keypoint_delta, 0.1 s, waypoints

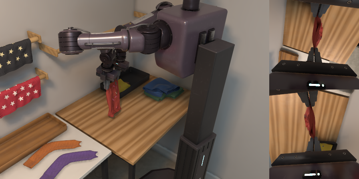R -88 769 1313, -15 99 2, -89 -14 43, 3. L -138 770 1209, -7 99 13, 89 12 -43, 2. Base. Camera 1822, 1 54 84, 100 -3 0

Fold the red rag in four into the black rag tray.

R523484505459493519468488515 L524484504456493521465488517 B500500500
